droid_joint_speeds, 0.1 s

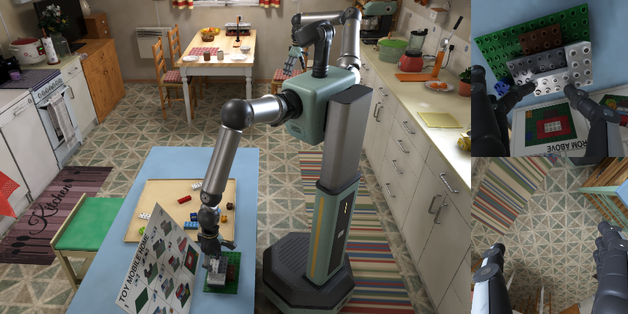R joints -29 138 29 94 -75 40 35, 527 -389 396, 0 0 -100, 0 100 0, 126, tips 0 -75 145, 23 74 147, 0 74 147, -23 74 147. L joints 35 124 -123 96 -7 21 5, -57 708 72, -1 -1 -100, -43 90 0, 40, tips 0 30 145, 23 -90 139, 0 -28 146, -23 -86 141. Torso joints 785. Base. Camera -769 1164 1112, 64 -52 -56, -65 -76 -3

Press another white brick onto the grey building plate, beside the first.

[0.00, 0.00, 0.01, 0.01, 0.00, 0.00, 0.01, 0.00, 0.000, 0.000, 0.000, 0.000, 0.000, 0.000, 0.000, 0.000, 0.000, 0.000, 0.000, 0.000, 0.01, -0.01, -0.01, -0.02, 0.00, 0.01, 0.00, 0.58, 0.000, 0.009, 0.000, 0.000, -0.015, -0.015, 0.000, 0.000, 0.000, 0.000, 0.000, 0.000, 0.001, 0.000, 0.000, 0.00]
